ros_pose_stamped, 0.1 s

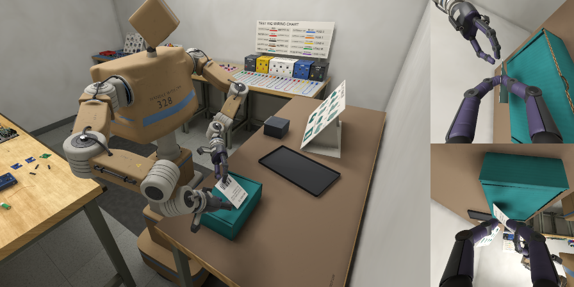R 477 -274 148, 11 74 -67, -99 8 -7, 13, tips 0 -16 146, 0 14 147. L 432 -186 149, 56 -76 -33, -47 4 -88, 0, tips 0 5 145, 0 -7 146. Base. Camera 733 -724 719, -43 71 -55, 87 49 -5
right_pose: {position: {x: 0.4770, y: -0.2737, z: 0.1483}, orientation: {x: -0.630, y: 0.661, z: 0.252, w: 0.320}}
right_gripper: {position: 0.0134}
right_thumb: {thumb_x: 0.0000, thumb_y: -0.0155, thumb_z: 0.1459}
right_index: {index_x: 0.0000, index_y: 0.0145, index_z: 0.1466}
left_pose: {position: {x: 0.4317, y: -0.1857, z: 0.1493}, orientation: {x: -0.389, y: 0.717, z: -0.574, w: 0.077}}
left_gripper: {position: 0.0000}
left_thumb: {thumb_x: 0.0000, thumb_y: 0.0046, thumb_z: 0.1451}
left_index: {index_x: 0.0000, index_y: -0.0066, index_z: 0.1462}
base: {forward: 0.0000, left: 0.0000, turn_left: 0.000}

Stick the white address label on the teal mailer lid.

right_pose: {position: {x: 0.4766, y: -0.2720, z: 0.1480}, orientation: {x: -0.631, y: 0.661, z: 0.251, w: 0.320}}
right_gripper: {position: 0.0139}
right_thumb: {thumb_x: 0.0000, thumb_y: -0.0157, thumb_z: 0.1460}
right_index: {index_x: 0.0000, index_y: 0.0148, index_z: 0.1467}
left_pose: {position: {x: 0.4242, y: -0.1864, z: 0.1280}, orientation: {x: -0.412, y: 0.720, z: -0.556, w: 0.048}}
left_thumb: {thumb_x: 0.0000, thumb_y: -0.0055, thumb_z: 0.1403}
left_index: {index_x: 0.0000, index_y: 0.0145, index_z: 0.1342}
